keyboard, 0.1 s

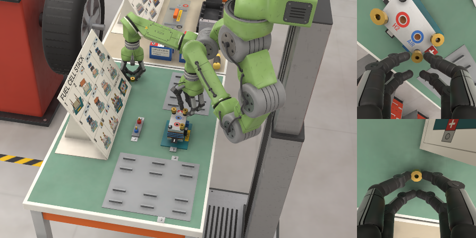R -132 1282 1668, -1 100 -1, -99 -1 -11, 14, tips 18 -15 147, 18 16 147, -18 5 143, -18 -7 143. L 99 1202 1378, 0 100 1, -61 -1 79, 22, tips 19 19 146, 18 -19 146, -18 -13 145, -18 14 145. Base. Camera 1296, 3 67 74, 100 -5 0

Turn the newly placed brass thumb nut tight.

R> x14 L> a3 w2 q12
